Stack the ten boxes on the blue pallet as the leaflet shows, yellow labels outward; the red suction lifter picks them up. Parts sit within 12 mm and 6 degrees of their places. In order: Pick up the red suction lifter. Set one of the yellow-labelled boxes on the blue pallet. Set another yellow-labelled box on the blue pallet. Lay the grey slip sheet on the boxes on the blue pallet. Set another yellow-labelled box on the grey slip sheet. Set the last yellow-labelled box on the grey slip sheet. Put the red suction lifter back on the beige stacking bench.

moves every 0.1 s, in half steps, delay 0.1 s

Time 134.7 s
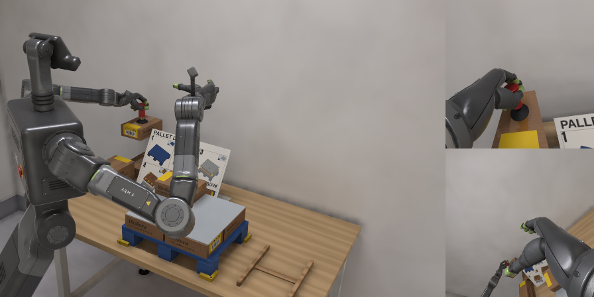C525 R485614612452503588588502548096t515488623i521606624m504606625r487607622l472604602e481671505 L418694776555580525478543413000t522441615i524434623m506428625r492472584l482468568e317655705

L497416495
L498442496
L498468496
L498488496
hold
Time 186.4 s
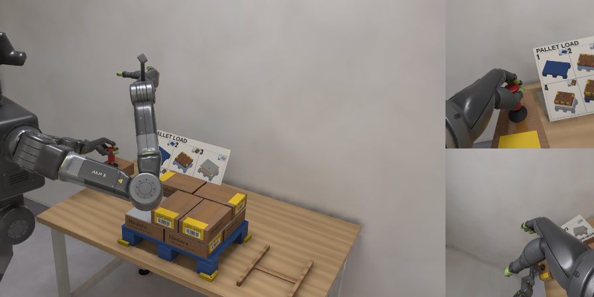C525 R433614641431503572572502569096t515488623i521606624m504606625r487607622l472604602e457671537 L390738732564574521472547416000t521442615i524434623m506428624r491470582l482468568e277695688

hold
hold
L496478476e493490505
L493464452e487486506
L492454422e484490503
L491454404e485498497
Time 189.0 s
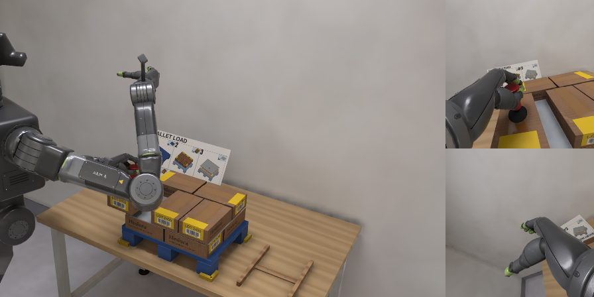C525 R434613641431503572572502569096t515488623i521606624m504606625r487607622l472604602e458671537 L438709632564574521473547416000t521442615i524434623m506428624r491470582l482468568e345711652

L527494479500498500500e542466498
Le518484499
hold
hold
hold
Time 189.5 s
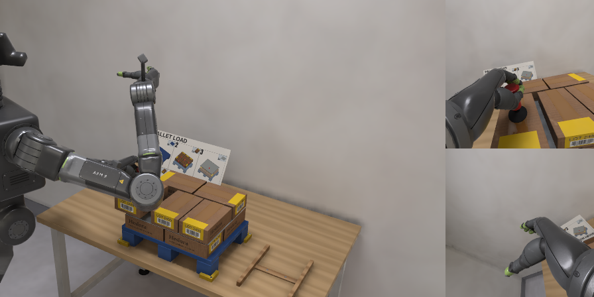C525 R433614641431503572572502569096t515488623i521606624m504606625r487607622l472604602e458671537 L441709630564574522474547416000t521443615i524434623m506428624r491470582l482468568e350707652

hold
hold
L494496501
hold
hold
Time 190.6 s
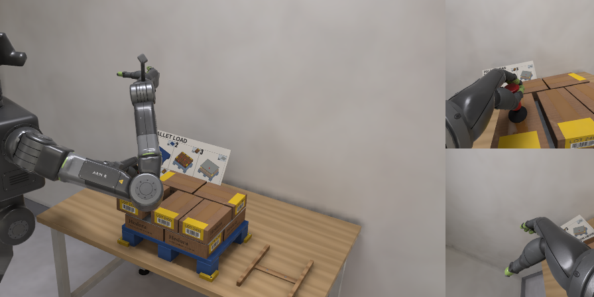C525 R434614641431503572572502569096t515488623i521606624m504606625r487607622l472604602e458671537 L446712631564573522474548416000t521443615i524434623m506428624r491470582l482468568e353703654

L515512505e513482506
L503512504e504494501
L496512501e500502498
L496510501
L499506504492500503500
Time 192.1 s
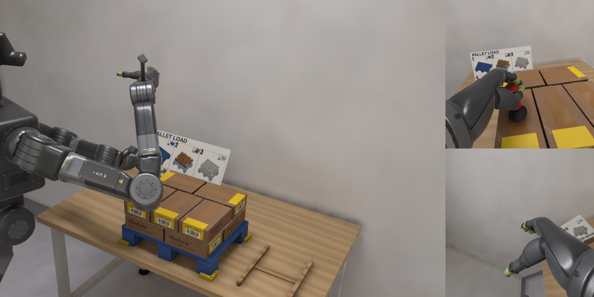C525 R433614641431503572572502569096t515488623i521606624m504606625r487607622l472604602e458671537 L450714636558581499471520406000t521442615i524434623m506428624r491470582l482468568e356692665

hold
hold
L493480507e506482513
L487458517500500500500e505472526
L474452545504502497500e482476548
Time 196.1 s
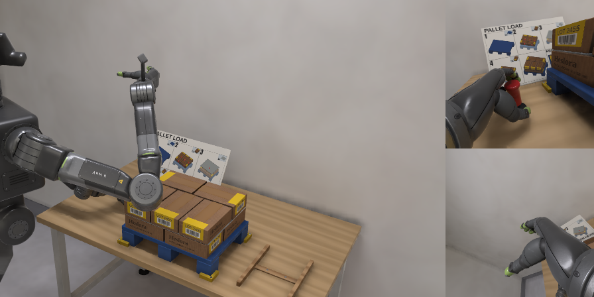C525 R433614641431503572572502569096t515488623i521606624m504606625r487607622l472604602e458671537 L419767688566575510463543418066t516489624i524406622m506410624r490469584l482468568e313704684

Lt499506501i497505503r501500501
hold
L494498503i498502501
L487498506i498504501
L483486509i498505501
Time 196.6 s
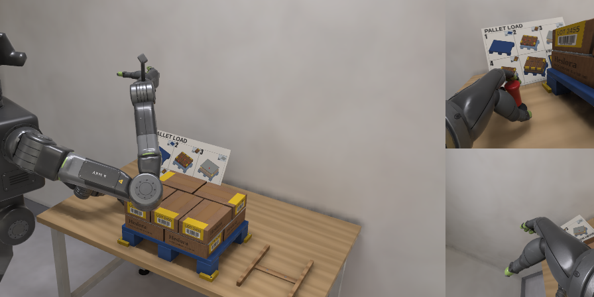C525 R434614641431503572572502569096t515488623i521606624m504606625r487607622l472604602e458671537 L418767688566575510463544418070t515495625i521410625m504410625r491469585l482468568e312704684

L487464506i498506501
L494438501i499505500e487472527
L500414500i501500500e488462533
L500404500i502497500e488458535
L500398500i501496500e488456533
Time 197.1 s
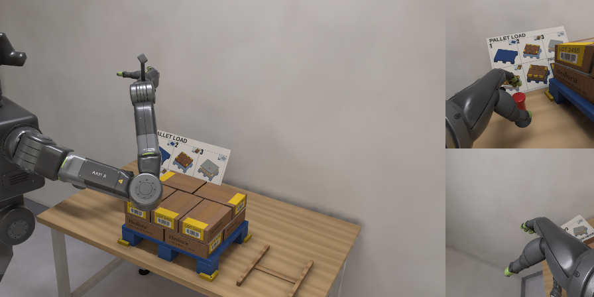C525 R433614641431503572572502569096t515488623i521606624m504606625r487607622l472604602e457671537 L417751689566575510463543418068t515495625i521414626m504410625r491469585l482468568e308697690

L498420498t500501500m500500501e492466524
L498456500
hold
L498498500
hold
L498496498t500504500i500495500m500496500r498488518l499498514
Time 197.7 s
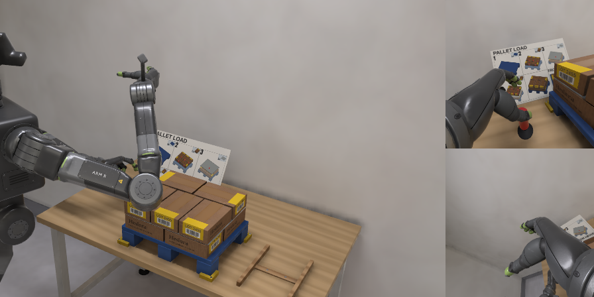C525 R433614641431503572572502569096t515488623i521606624m504606625r487607622l472604602e457671537 L417741689565575510463543418070t515496625i521411626m504410626r491469585l482468568e307693693

L498476500t500510500i500489500m500491500r496443538l495477538
L498452500t500514499i500488500m500486500r495430533l490436535
L491428496t500512498i500491499m500487500r498441515l490433517e491468520
L480416489i500494498r501472499l495453496e486462523
L465412484r501490499e476462523
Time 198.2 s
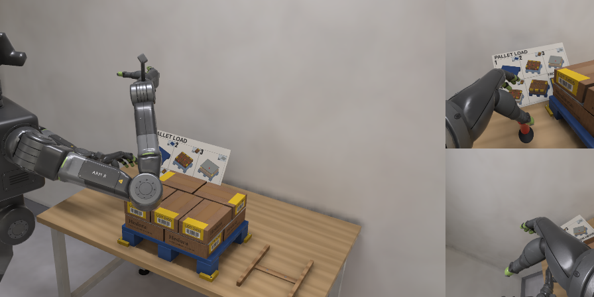C525 R433614641431503572572502569096t515488623i521606624m504606625r487607622l472604602e457671537 L416730689566575510463543418096t515510624i521398625m504395626r486399623l472405607e305687697

L453420478l500495497e469466520
L446422473l500499499e467468518
L448426473l500499499e470472514
L455438478l500499500e475476511
L467454484e481480507
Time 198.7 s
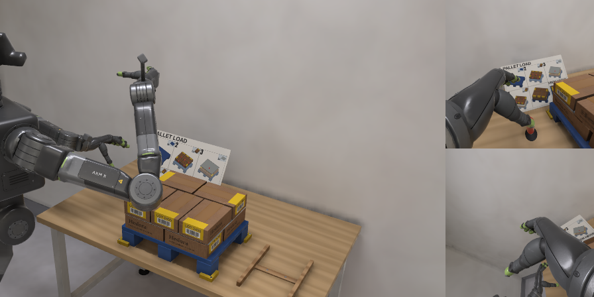C525 R433613641431503572572502569096t515488623i521606624m504606625r487607622l472604602e457671537 L405711683566575510463544418096t515512623i521398625m504393626r487393622l472396602e297680700

L480474491
L491488496
hold
hold
hold
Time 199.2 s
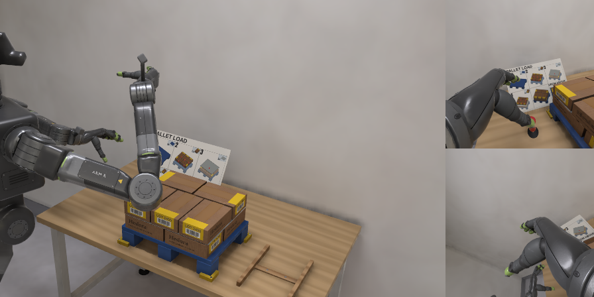C525 R433614641431503572572502569096t515488623i521606624m504606625r487607622l472604602e457671537 L401706681566575510463543418096t515512623i521398625m504393626r487393622l472396602e296678701

hold
hold
hold
hold
hold
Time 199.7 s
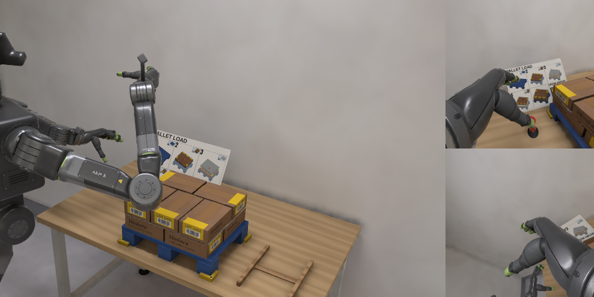C525 R433614641431503572572502569096t515488623i521606624m504606625r487607622l472604602e457671537 L401706681566575510463543418096t515512623i521398625m504393626r487393622l472396602e296678701

hold
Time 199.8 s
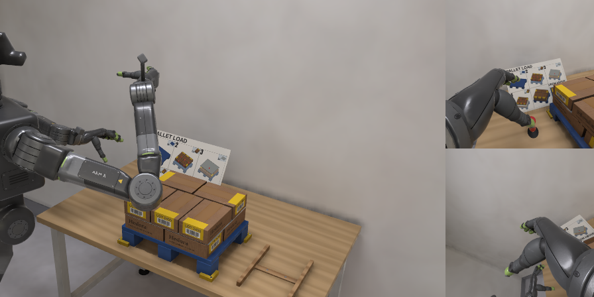C525 R433614641431503572572502569096t515488623i521606624m504606625r487607622l472604602e457671537 L401707681566575510463543418096t515512623i521398625m504393626r487393622l472396602e296678701

hold
hold
hold
hold
hold
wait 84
done
